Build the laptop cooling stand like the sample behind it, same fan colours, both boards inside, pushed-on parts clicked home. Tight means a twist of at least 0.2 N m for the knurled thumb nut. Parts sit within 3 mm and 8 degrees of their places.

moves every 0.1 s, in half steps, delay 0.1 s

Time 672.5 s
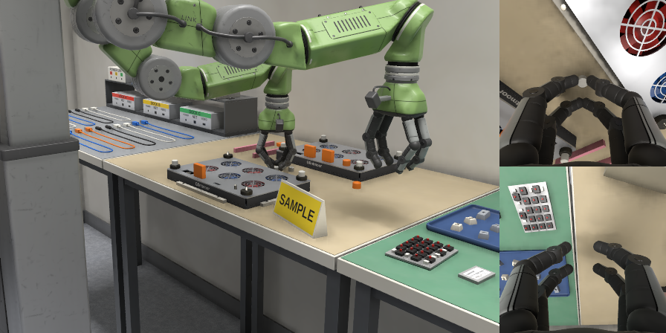C515 R568565495500600500433500575029t518477646i518523647m482523647r482477647e495508469 L516589591500600505400500499009t518512646i518487646m482495646r482505645e446532554

L455416517501556502500t500492497i500512496m500511495r500490496
L426428530499572503500t500490495i500514494m500514493r500487493
L403450542498578501500t500488495i500517493m500516492r500485492
L395468545498576501500t500486494i500520491m500518490r500482490
L405478541501568502500t500485493i500522489m500521488r500480489
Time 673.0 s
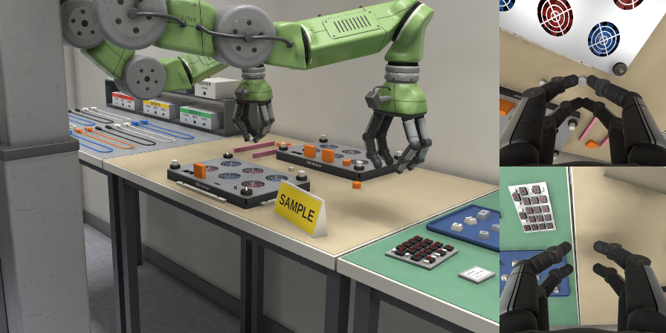C515 R567565495499600500433499575029t518477646i518523647m482523647r482477647e495508469 L497573599504600504417501556009t518512646i518487646m482495646r482505645e434533554

L434498529501548502500t500483492i500525487m500523486r500478487
L464516513501528502500t500484492
L486514504501512502500i500524488
L494506502t500489495i500517493m500515492r500485492
Lt500493497i500510496m500509496r500491496
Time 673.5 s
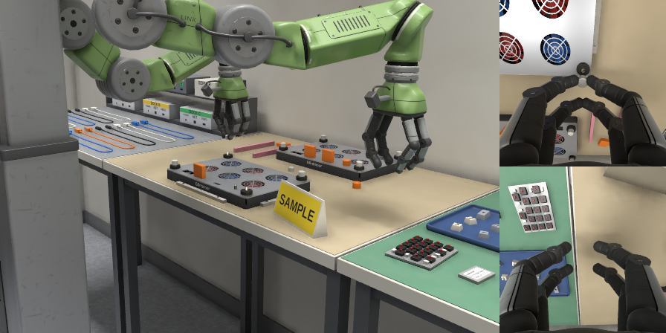C515 R568565495500600500433500575029t518477646i518523647m482523647r482477647e495508469 L488574603504600503433500574008t518511646i518487646m482495645r482505645e429534553

L497500499
L497502499t500493497r500491496
L497514499
L497528499
L498534501
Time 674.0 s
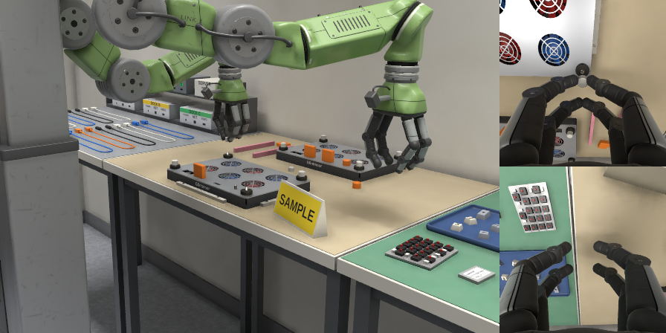C515 R567565495500600500433500575029t518477646i518523647m482523647r482477647e495508469 L488576603504600503433500574009t518512646i518487646m482494646r482506645e428534553

L498530501
L497518499
hold
hold
hold
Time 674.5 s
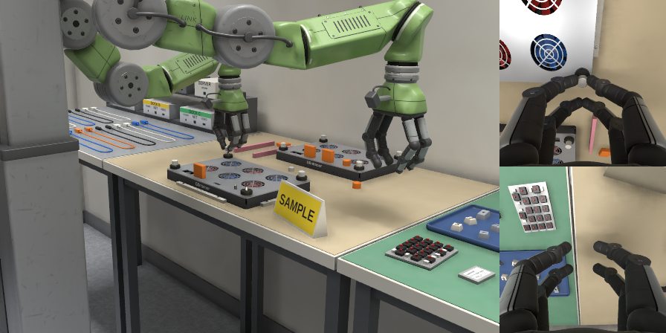C515 R567565495500600500433500575029t518477646i518523647m482523647r482477647e495508469 L487582603504600503433500574009t518512646i518487646m482494646r482506645e427536552

hold
L498502501
L500504500
L500506500
L499506498
L497508499
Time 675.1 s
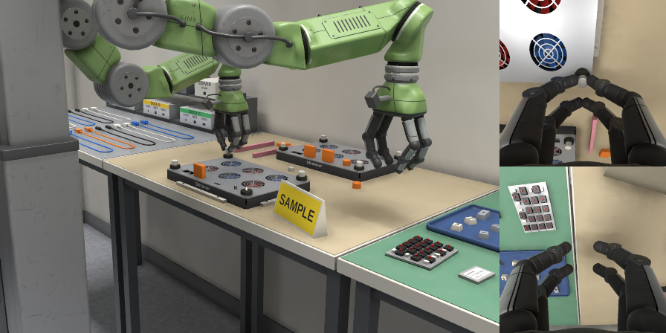C515 R568565495500600500433500575029t518477646i518523647m482523647r482477647e495508469 L488583603504600503433500574009t518512646i518487646m482494646r482506645e427537552

L497508499
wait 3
Lt500495498i500508497m500507497r500493497
Lt500498499i500503499m500503499r500498499
Lt500501500i500499500m500499500r500501500
Lt500501500i500499500m500499500r500501500
Lt500502500i500498500m500498500r500501500
Lt500502500i500498500m500498500r500502500
